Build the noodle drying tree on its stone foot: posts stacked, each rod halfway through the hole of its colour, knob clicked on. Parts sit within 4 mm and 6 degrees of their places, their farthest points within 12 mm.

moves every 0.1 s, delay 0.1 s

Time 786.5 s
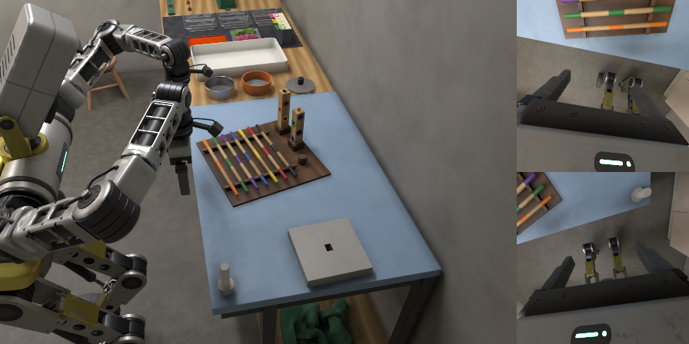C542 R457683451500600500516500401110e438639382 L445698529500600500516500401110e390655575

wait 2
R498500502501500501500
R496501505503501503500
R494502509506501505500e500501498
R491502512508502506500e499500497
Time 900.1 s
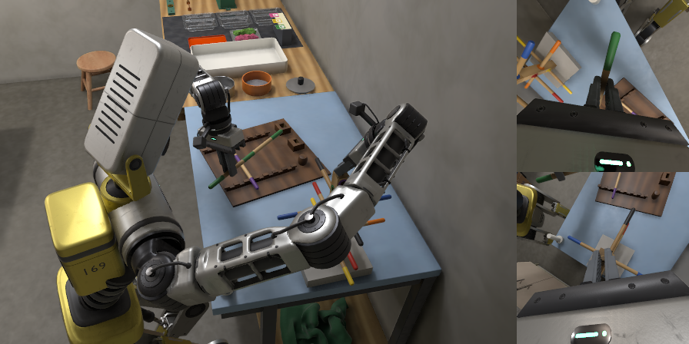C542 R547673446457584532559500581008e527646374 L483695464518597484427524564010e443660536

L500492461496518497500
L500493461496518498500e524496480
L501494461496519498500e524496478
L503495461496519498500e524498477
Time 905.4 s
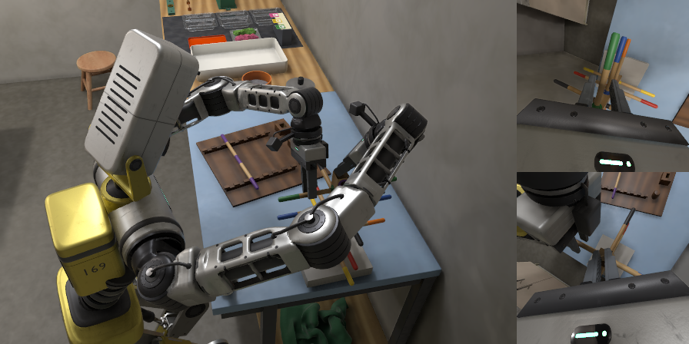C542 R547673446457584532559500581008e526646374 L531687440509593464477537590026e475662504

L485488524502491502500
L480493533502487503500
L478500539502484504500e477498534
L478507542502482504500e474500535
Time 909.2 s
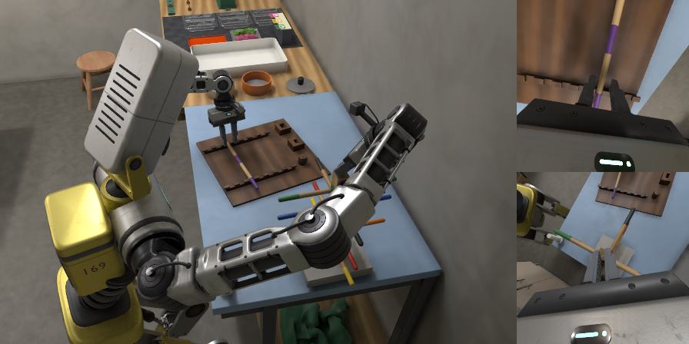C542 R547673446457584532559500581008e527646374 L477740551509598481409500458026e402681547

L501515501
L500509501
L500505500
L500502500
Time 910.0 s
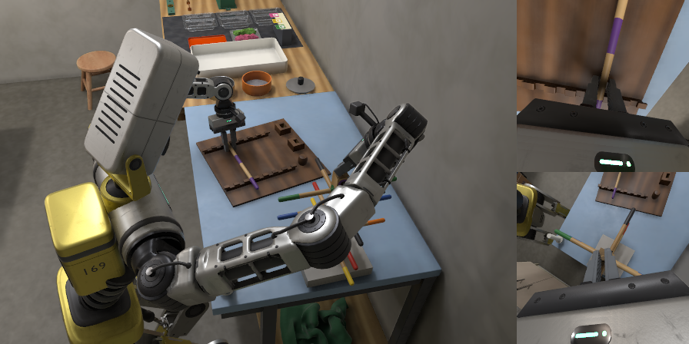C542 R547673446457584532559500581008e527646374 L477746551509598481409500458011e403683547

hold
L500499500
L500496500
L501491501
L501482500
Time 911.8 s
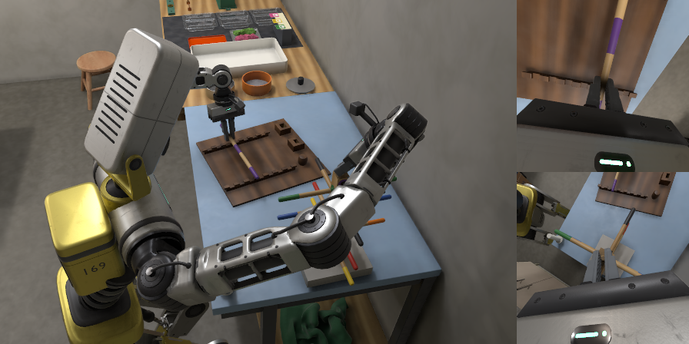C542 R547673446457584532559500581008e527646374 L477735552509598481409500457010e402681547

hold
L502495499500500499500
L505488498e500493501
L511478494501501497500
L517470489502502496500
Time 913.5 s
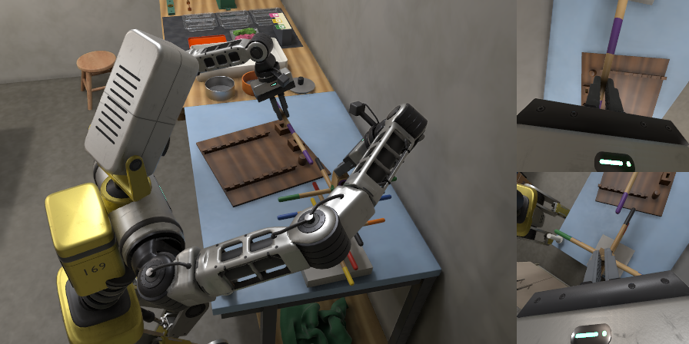C542 R547673446457584532559500581008e526646374 L521689520533594488408529472010e435665541

L531481469501503494500
L525486472501502495500
L516492478
L509497485500501499500
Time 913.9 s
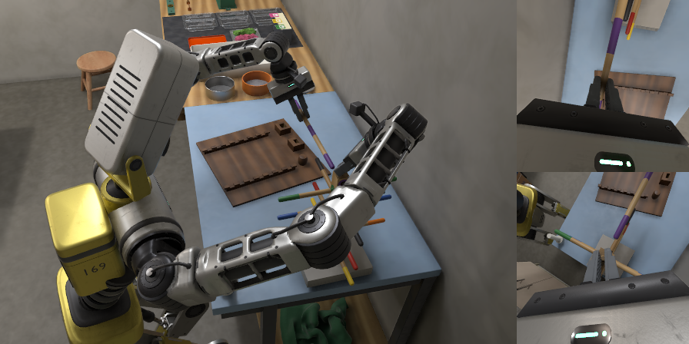C542 R547673446457584532559500581008e526646374 L533682507540591489410537477010e447661534

L504499492
L502500496
hold
L501501499
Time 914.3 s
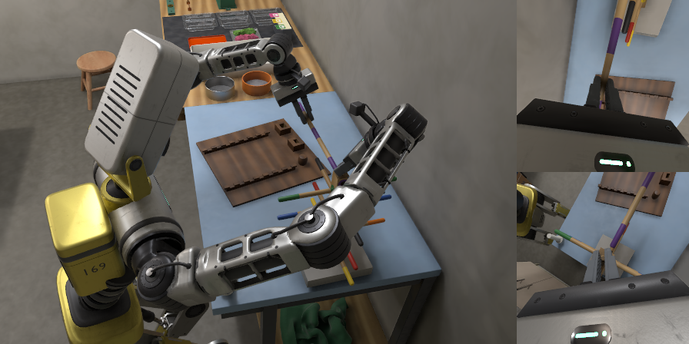C542 R547673446457584532559500581008e526646374 L535681504540591489410537477010e450660532

hold
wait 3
L500500498
L500500497
L501500496e498497500
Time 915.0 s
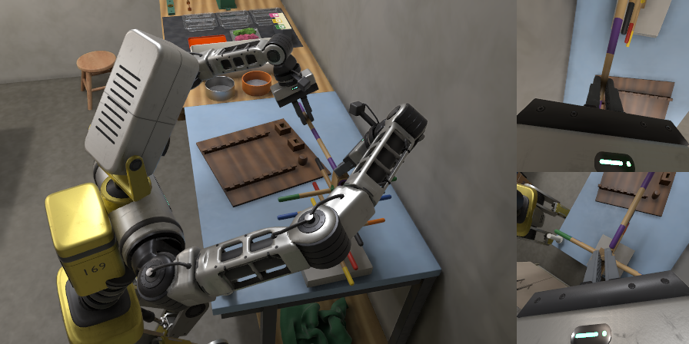C542 R547673446457584532559500581008e526646374 L535681503540591489410537477010e450660532

L501501495
L502500495
L502500495
L502500496
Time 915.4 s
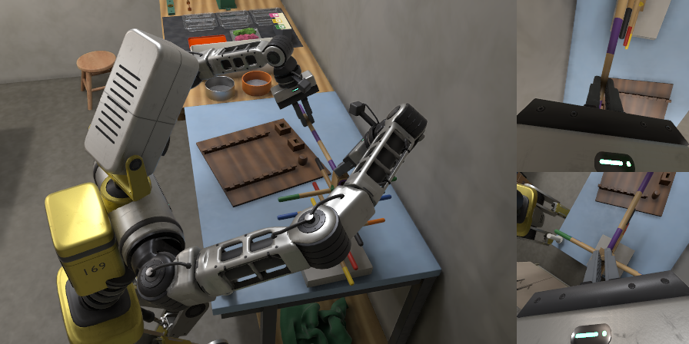C542 R547673446457584532559500581008e527646374 L535681501540591489410537477010e451659532

L502501496
L502501496
L502501496
L501500497
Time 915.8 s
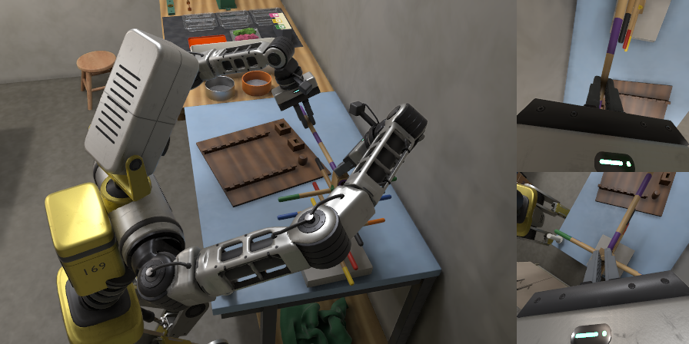C542 R547673446457584532559500581008e527646374 L535681499540591489410537477010e452659531

hold
hold
L501501500
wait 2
L502500497
L503500493
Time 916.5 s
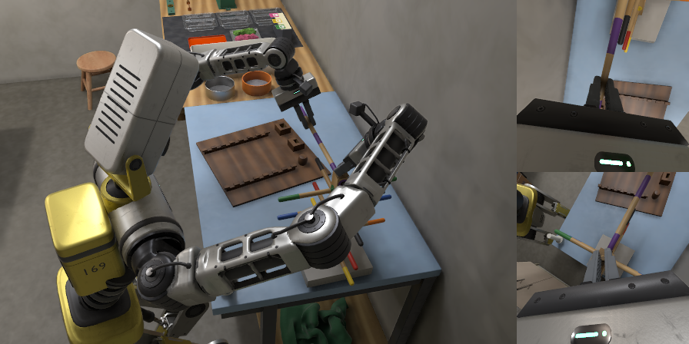C542 R547673446457584532559500581008e527646374 L535681499540591489410537477010e452659531

L505500486
L506500479
L508500472
L509501467
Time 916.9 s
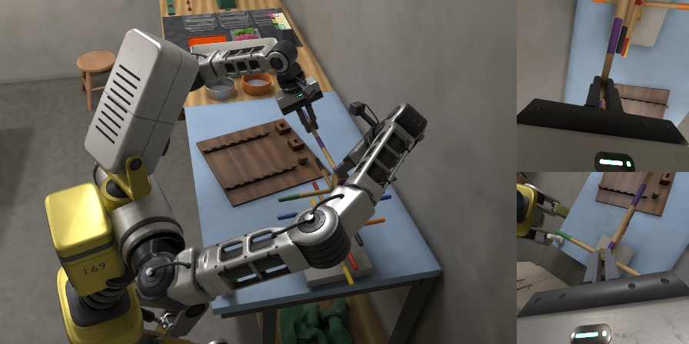C542 R547673446457584532559500581008e527646374 L537681493540591489410537477010e455658528

L510501465e516493482
L510501465e515492481
L510501465
L509501465500500500500
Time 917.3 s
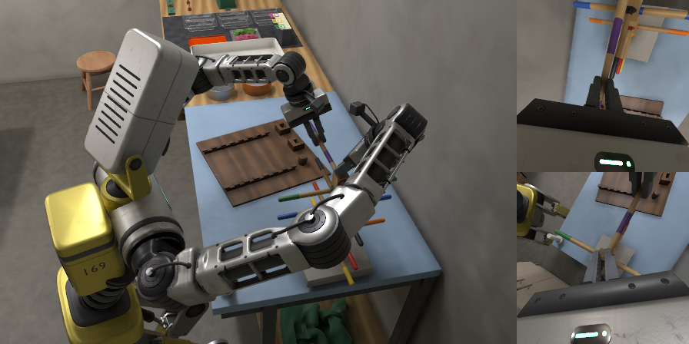C542 R547673446457584532559500581008e527646374 L541681479540591489410537477010e461655521

L509501469
L508501473
L506501481
L504501488
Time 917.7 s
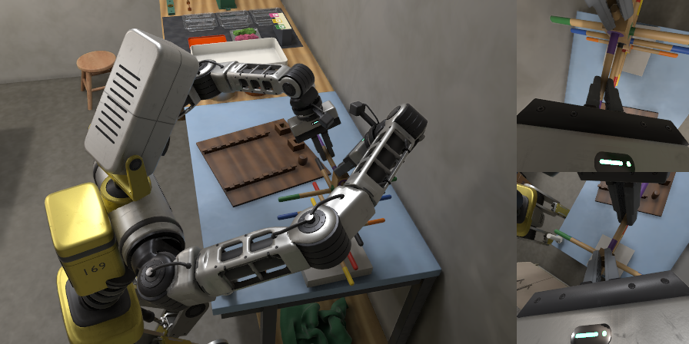C542 R547673446457584532559500581008e527646374 L544681465540591489410537477010e467654512

L502501495
hold
hold
R501501500500500500500
hold
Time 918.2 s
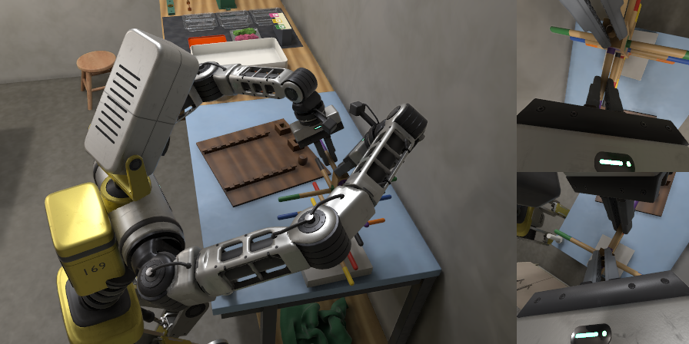C542 R547673446457584532559500581008e527646374 L545681462540591489410537477010e469654510

hold
hold
R500501500500500500512 L500501500501500500516
hold
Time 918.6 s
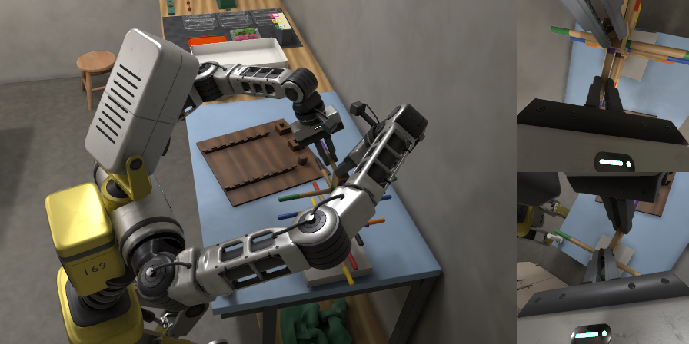C542 R547673446457584532559500581008e527646374 L545681462540591488410537477011e469654510

hold
hold
hold
R500501500 L499497501
L497492502499499500500
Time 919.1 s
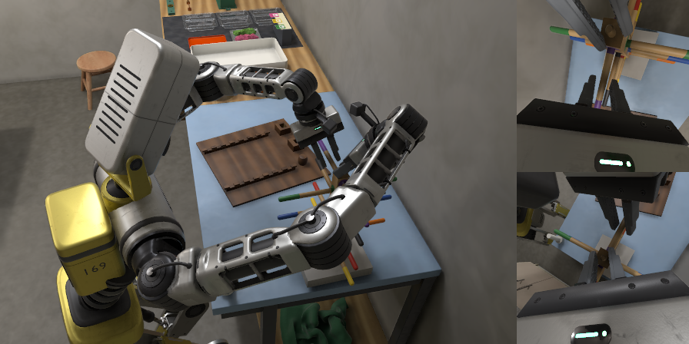C542 R547674446457584532559500581020e527646374 L545681462540591489410537478026e469654510

R501496499 L494484506499496501500
R503488497 L491478511498493501500
R508482494500502500500 L489476519497490502500
R512481491499504499500 L487480528496486502525
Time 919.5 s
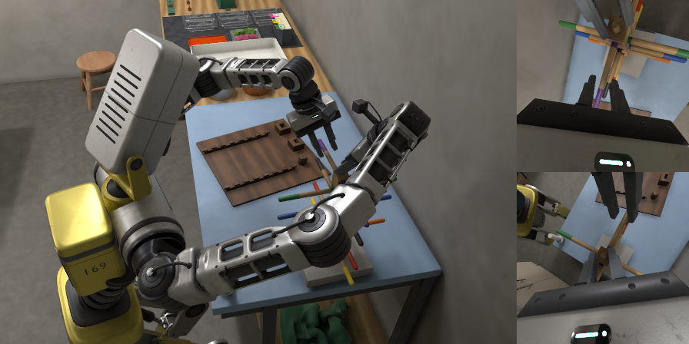C542 R548670445457584532560500580020e526645375 L542674465540591490411536470026e467651511

R518490488498508498500 L487491536495484503500
R522500486498512498500 L488503540494483502500e482503525
R525513485498515498500 L490515540494482502500e481509527
R525523484497516497500 L491522539494482502500e481513526
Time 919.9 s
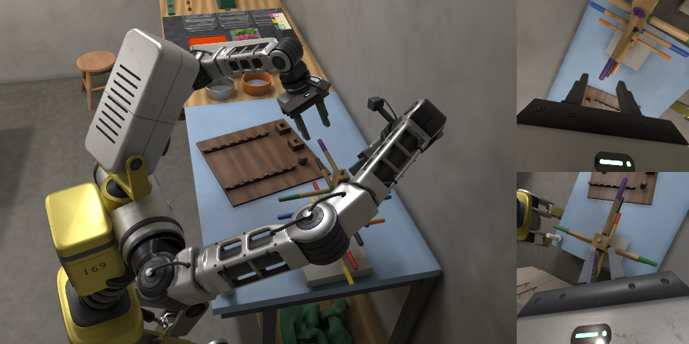C542 R556668440464586536570500571020e526644375 L537671481539592492420530447051e461650519

R524530484496517497500e501506478 L492527538494483502500
R523531485496517498500e501506480 L494529537494483501500
R521529486497516498500e502506483 L494531535494482500500
R519526488497514498500 L495533533494482500500
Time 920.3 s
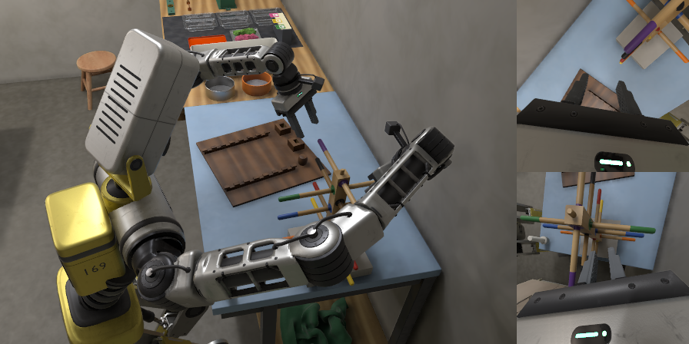C542 R566680434476589539585500552020e527647366 L534683497540592494436523426051e452657529

R513519491498510499500 L495534532494483500500
R508512494498506499500 L496534532494483500500
R504506497 L496535531494482499500
R502502499500501500500 L497535531495482498500
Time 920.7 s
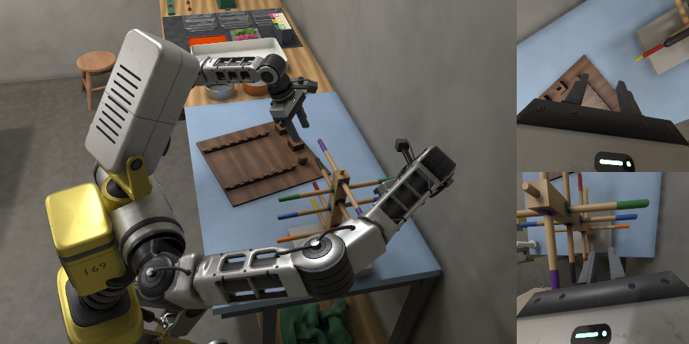C542 R571687430483591538591500541020e527649362 L532697510541591496458516411051e445665537

L498535530495483498500
L499536529494483498500
L499537529494482497500e486514507
L500538528495482497500
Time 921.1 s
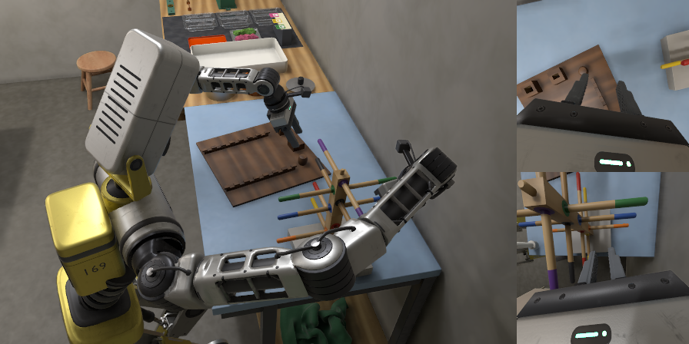C542 R572687430483590539592500540020e527649362 L531713523545590500483508402051e438673541

L501537526496483496500
L503537523496484496500
L505533519497487497500
R500500500 L506527514498490498500
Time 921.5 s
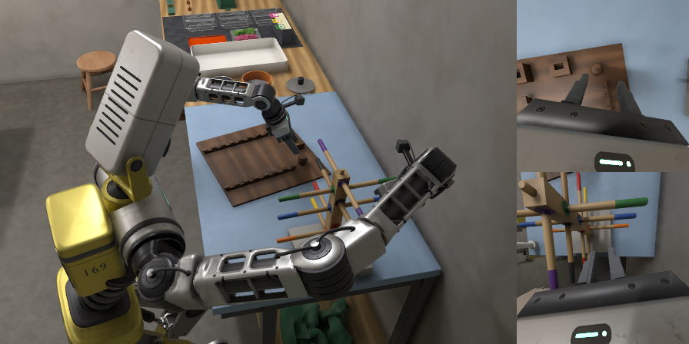C542 R572687430483590539592500540020e527650362 L531729534549587506507502400051e433680543

L505518507498494499500
L504510503499497499500
hold
hold
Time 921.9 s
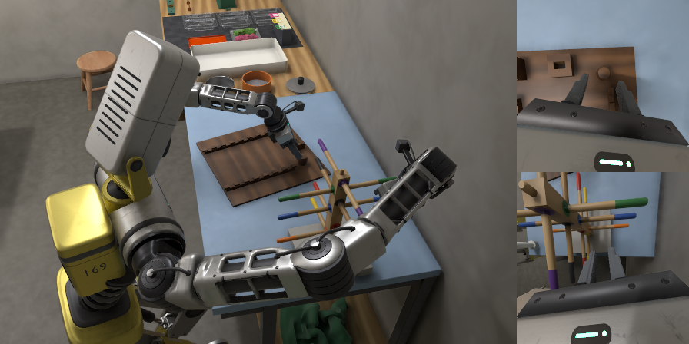C542 R572687430483590539592500540020e527650362 L533735537550586508515500401051e434684543

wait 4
L500499500
hold
hold
hold
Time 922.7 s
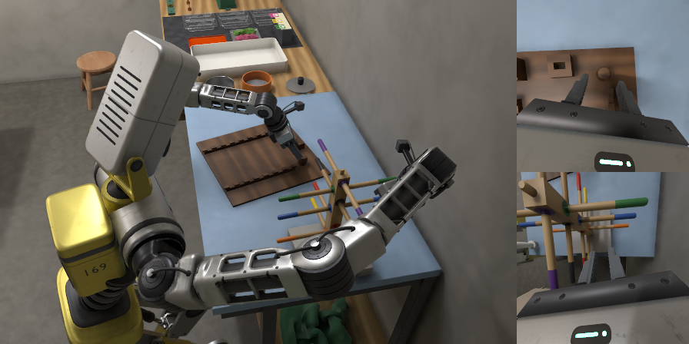C542 R572687430483590539592500540020e527650362 L533735537550586508515500401051e434684543

L501504500
L504508500
L507515500
L510519500
L510520501
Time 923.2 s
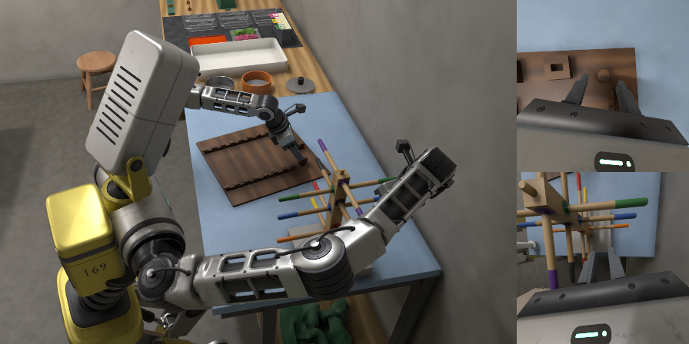C542 R572687430483590539592500540020e527650362 L535738537550586508515500401051e436685542

L509516501
L506511501
L503506501
L501502500
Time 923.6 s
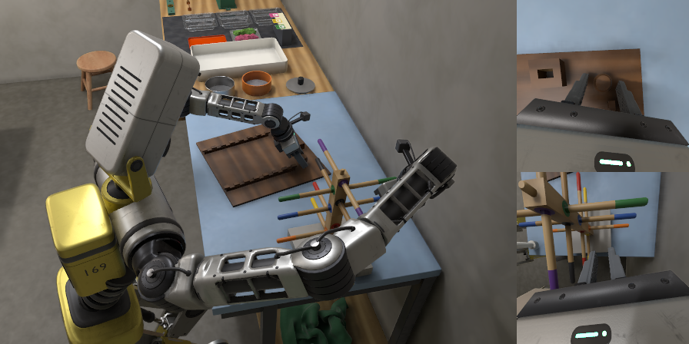C542 R572687430483590539592500540020e527650362 L539745537550586508515500401051e440689540

hold
L500500500500500500460
L500500500500500500460
L500500500500500500460
